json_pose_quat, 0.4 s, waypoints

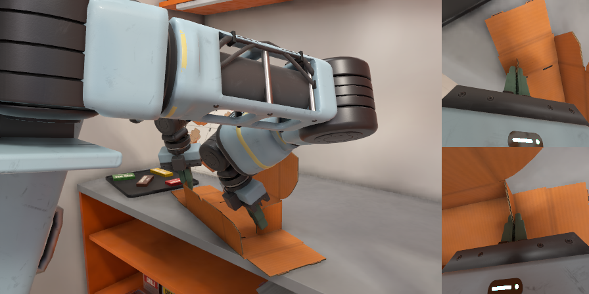R 537 -72 33, 47 -12 -87, -25 -97 0, 2. L 542 200 57, 30 10 -95, 63 -77 12, 2. Base. Camera -49 -559 361, 67 71 -20, 73 -69 -1
{"right": {"position": [0.537, -0.072, 0.033], "rotation": [0.030, 0.960, -0.122, 0.250], "gripper": 0.002}, "left": {"position": [0.542, 0.200, 0.057], "rotation": [0.006, 0.927, 0.340, 0.158], "gripper": 0.002}, "base": [0.000, 0.000, 0.000]}

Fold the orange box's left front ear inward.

{"right": {"position": [0.535, -0.073, 0.024], "rotation": [0.032, 0.963, -0.116, 0.243], "gripper": 0.000}, "left": {"position": [0.549, 0.192, 0.055], "rotation": [0.004, 0.951, 0.261, 0.165], "gripper": 0.000}}
